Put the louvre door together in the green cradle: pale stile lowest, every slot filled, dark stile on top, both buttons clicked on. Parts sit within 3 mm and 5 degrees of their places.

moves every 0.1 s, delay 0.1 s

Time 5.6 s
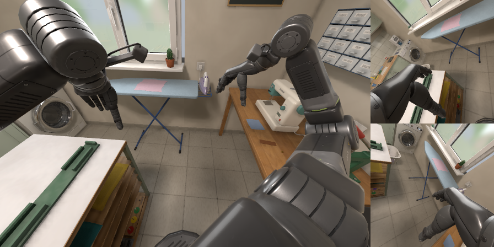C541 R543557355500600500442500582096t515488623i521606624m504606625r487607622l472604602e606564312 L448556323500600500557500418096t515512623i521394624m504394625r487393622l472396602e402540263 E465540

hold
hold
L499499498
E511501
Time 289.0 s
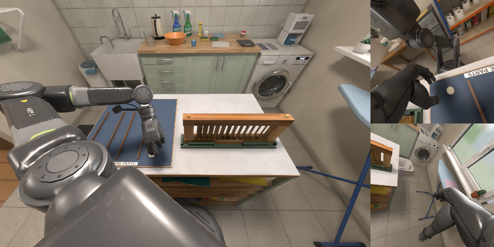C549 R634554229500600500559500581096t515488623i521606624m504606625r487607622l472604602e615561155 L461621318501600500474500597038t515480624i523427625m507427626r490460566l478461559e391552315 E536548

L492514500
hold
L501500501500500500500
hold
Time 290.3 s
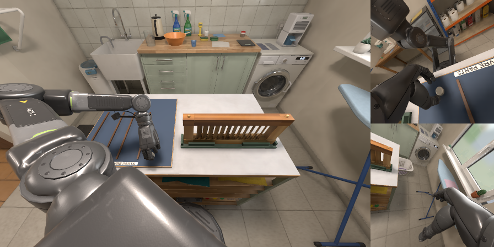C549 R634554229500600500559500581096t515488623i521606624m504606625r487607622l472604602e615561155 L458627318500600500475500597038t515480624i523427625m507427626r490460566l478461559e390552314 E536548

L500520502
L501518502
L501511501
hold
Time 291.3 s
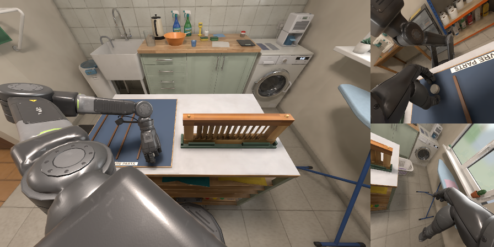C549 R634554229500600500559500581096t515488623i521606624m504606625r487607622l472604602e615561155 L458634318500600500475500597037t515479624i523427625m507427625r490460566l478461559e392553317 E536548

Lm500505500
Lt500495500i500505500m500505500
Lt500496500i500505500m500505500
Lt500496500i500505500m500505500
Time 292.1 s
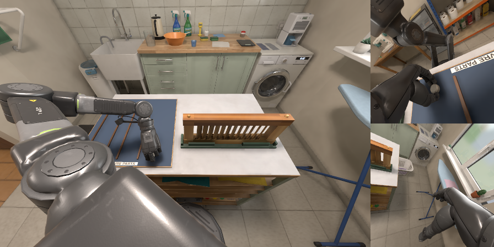C549 R634554229500600500559500581096t515488623i521606624m504606625r487607622l472604602e615561155 L458634318500600500475500597022t515474625i524438626m507436626r490460566l478461559e392553317 E536548

Lt502483496i499505498m499508497r500500497l501499498
Lt502477493i499508497m499510496
L501499501r500500497l501499497
L501491501i498510497m500510496r500500497
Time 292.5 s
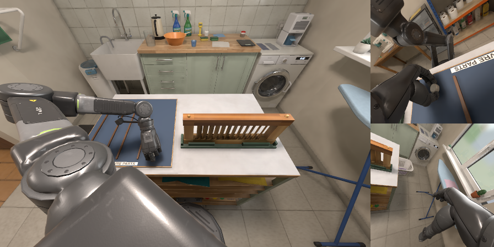C549 R634554229500600500559500581096t515488623i521606624m504606625r487607622l472604602e615561155 L458634318500600500475500597017t516470624i524438625m506437625r490460563l479460557e392553317 E536548

L501481501t501481494r500500497l500500498
L508469504r500500497l500500498
L517461508500501500500
L526454513r500499497l500499498
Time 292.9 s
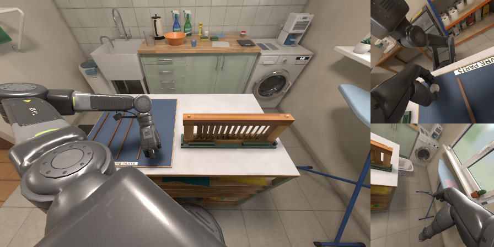C549 R634554229500600500559500581096t515488623i521606624m504606625r487607622l472604602e615561155 L461623320500600500476500597017t516470624i523438625m506437625r490460560l479460554e392553316 E536548

L531451515499502500500
L533451516e523498526
Re500499500 L534451516499502501500r500499498l500499498e527494528
L535452517e529492528
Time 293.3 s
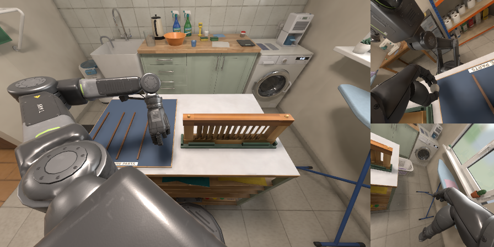C549 R634555229500600500559500581096t515488623i521606624m504606625r487607622l472604602e614561155 L473604325500600500478500598017t516470624i523438625m506437625r490459557l478459553e400552325 E536548

R500500501 L536453517500501500500e533490528
L537455518500501500500r499499499e536487527
L539457518499502500500
L542464520
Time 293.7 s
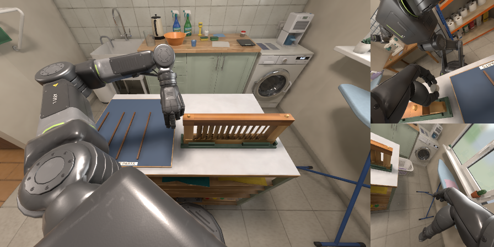C549 R634554229500600500559500581096t515488623i521606624m504606625r487607622l472604602e614561155 L487586332500600499480501598017t516470624i523438625m506437625r490458556l478458551e414547336 E536548

L544474521
L535492517500501500500
L522509510
L509514505
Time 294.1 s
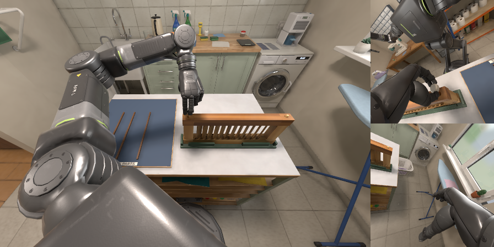C549 R634554229500600500559500581096t515488623i521606624m504606625r487607622l472604602e614561155 L501581338499600498482502598017t516470624i523438625m506437625r490458556l478458551e429545343 E536548

hold
hold
hold
Lt500481494r500499500
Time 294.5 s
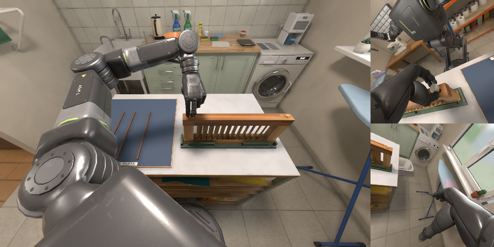C549 R634554229500600500559500581096t515488623i521606624m504606625r487607622l472604602e614561155 L502583338500600499481501598017t516470624i523438625m506437625r490458556l478458551e430546343 E536548

hold
hold
L499500500
hold
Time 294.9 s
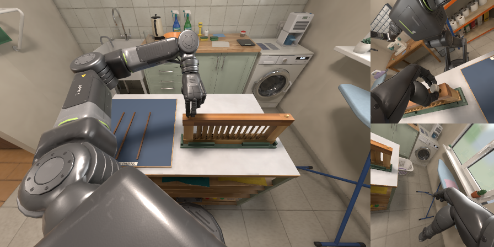C549 R634554229500600500559500581096t515488623i521606624m504606625r487607622l472604602e614561155 L502583338500600499481501598017t515470624i523438625m506437625r490457556l478458551e429546343 E536548

hold
L498501501500500498500
L497502502501500496500
L497505502
L499507501e497499499
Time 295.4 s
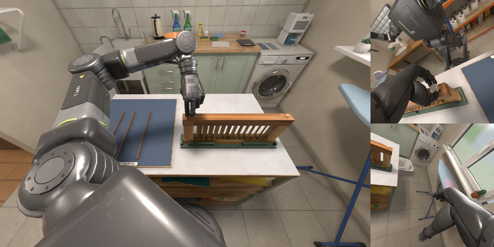C549 R634554229500600500559500581096t515488623i521606624m504606625r487607622l472604602e614561155 L501584339503600500481501598017t515470624i523438625m506437625r490457556l478458551e427547342 E536548

L500510500
L500510500
L499508500
hold
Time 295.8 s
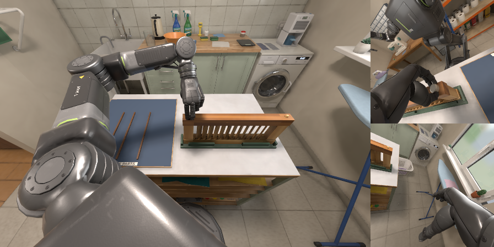C549 R634554229500600500559500581096t515488623i521606624m504606625r487607622l472604602e614561155 L501588339503600499482501598017t515470624i523438625m506437625r490457556l478458551e427547342 E536548

hold
Lt501486496i499507498m500508497
Lt500495499i500502499m500503499
L500500501t500501500i500499500m500499500
Lt500501500i500499500
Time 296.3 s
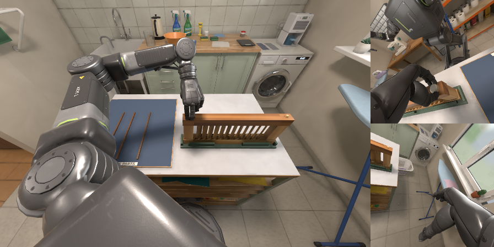C549 R634554229500600500559500581096t515488623i521606624m504606625r487607622l472604602e614561155 L501588339503600500481501598019t514471624i524438625m507437625r490457556l478458551e427547342 E536548

Lt500501500i500498500m500498500
Lt500502500i500498500m500498500
Lt500505500i500493500m500494500r500501501l500501501
Li500494500m500495500r500500503l500500503
Lt501502500i500496500m500497500r500501504l500501504
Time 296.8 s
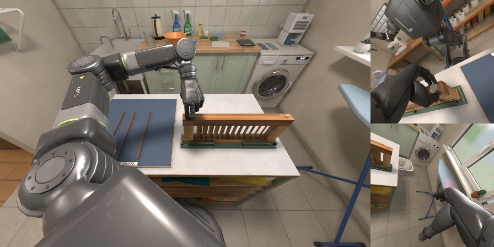C549 R634554229500600500559500581096t515488623i521606624m504606625r487607622l472604602e614561155 L502588339503600500481501598028t514475624i524432625m507432625r490458557l478458552e427547342 E536548

Lr500503504l501502506
Lr500502506l501502504
Ll500500502
Ll500500502
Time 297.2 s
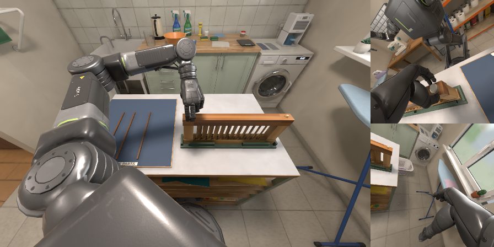C549 R634554229500600500559500581096t515488623i521606624m504606625r487607622l472604602e614561155 L502588339503600500481501598031t515476624i524430625m507430625r490460563l478460558e427547342 E536548

Lr500500502
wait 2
L499498500
L500492499
L500485497
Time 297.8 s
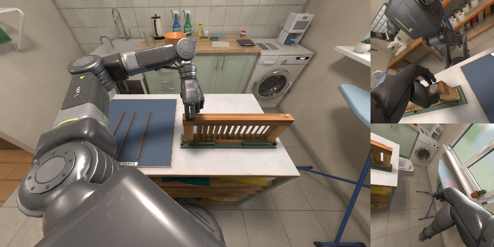C549 R634554229500600500559500581096t515488623i521606624m504606625r487607622l472604602e614561155 L501588339503600500481501598031t515476624i524430625m507430625r490460566l478460559e427547342 E536548

L502486489
L503492482
L503501484
L502508491
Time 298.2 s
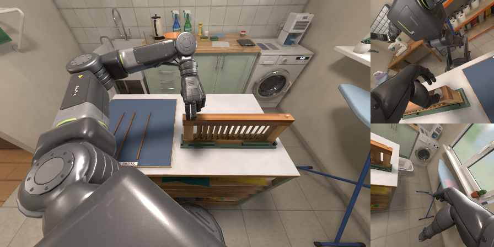C549 R634554229500600500559500581096t515488623i521606624m504606625r487607622l472604602e614561155 L503584334503600500482501598031t515476624i524430625m507430625r490460566l478460559e427546342 E536548

L500513497
L499517500
L499520501t499498500
L499522501
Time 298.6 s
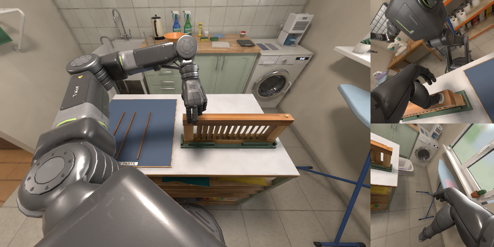C549 R634554229500600500559500581096t515488623i521606624m504606625r487607622l472604602e614561156 L503585333504600502481499598033t515478624i524430625m507430625r490460566l478460559e427547343 E536548

L499522502t500497501
hold
Lt500496501
hold
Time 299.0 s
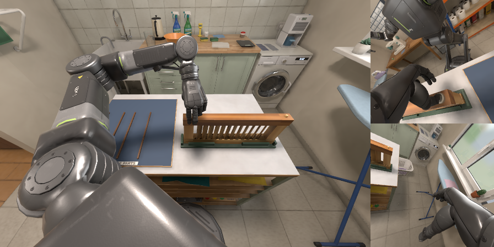C549 R634555229500600500559500581096t515488623i521606624m504606625r487607622l472604602e614561156 L503585334504600504481497598033t515478623i524430625m507430625r490460566l478460559e427547343 E536548

Lt500496502
L499516501
L499508501e499500500
L499501505t500496501
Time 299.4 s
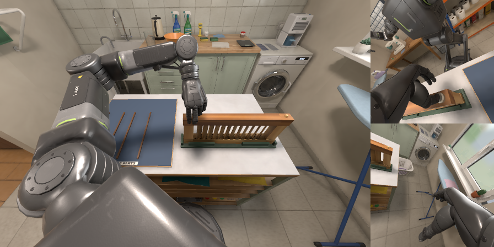C549 R634554229500600500559500581096t515488623i521606624m504606625r487607622l472604602e614561156 L503585333503600504481497598032t515477625i524430625m507430625r490460566l478460559e427546343 E536548

L498496511
L497497514
L496501515t500501500
L497507511t500503499
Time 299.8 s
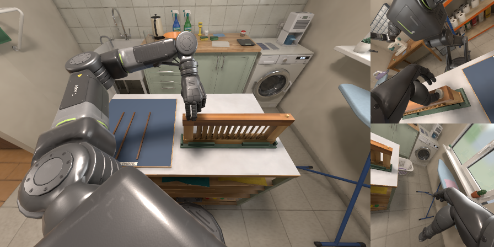C549 R634554229500600500559500581096t515488623i521606624m504606625r487607622l472604602e614561155 L502584337503600500481501598028t515473625i524430625m507430625r490460566l478460559e427545342 E536548

L498512506
L499511502
hold
hold
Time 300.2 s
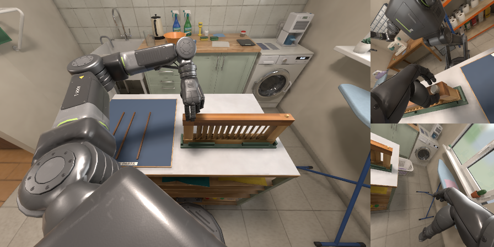C549 R634554229500600500559500581096t515488623i521606624m504606625r487607622l472604602e614561155 L502588338503600499482501598031t515476624i524430625m507430625r490460566l478460559e427547342 E536548

hold
Lt500497500i500503500m500503500
Lt500494500i500505500m500505500
Li500505500m500505500
Lt500501500i500505500m500505500
Lt500502500i500505500m500505500
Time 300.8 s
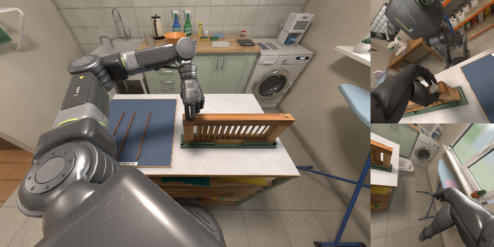C549 R634554229500600500559500581096t515488623i521606624m504606625r487607622l472604602e614561155 L502588338503600500481501598022t515472625i524435626m507435626r490460566l478460559e427547342 E536548

Li500506500m500500499
Li500506500m500499500
Lt500496499i500501499m500502499
Lt501494499i499501499m500504500r500500499l501500499
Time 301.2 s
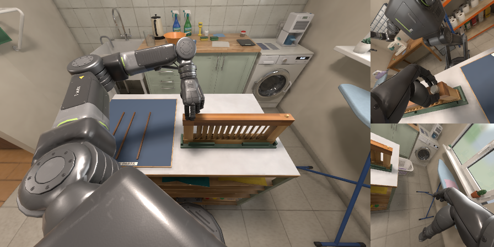C549 R634554229500600500559500581096t515488623i521606624m504606625r487607622l472604602e614561155 L502588338503600500481501598022t515475625i524440626m507436625r490460566l478460559e427547342 E536548

L500499501t501493499r500500498l501500498
L500498501t501494499i499502499r500500497
L500497501t500495499i500503499l500500498
L500497500r500499498l500500498
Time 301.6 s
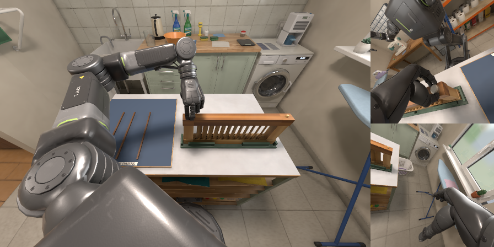C549 R634554229500600500559500581096t515488623i521606624m504606625r487607622l472604602e614561155 L502588338503600499481501598021t515473625i523438625m507437626r490460563l479460557e427547342 E536548

hold
hold
hold
L499500501
L499501501
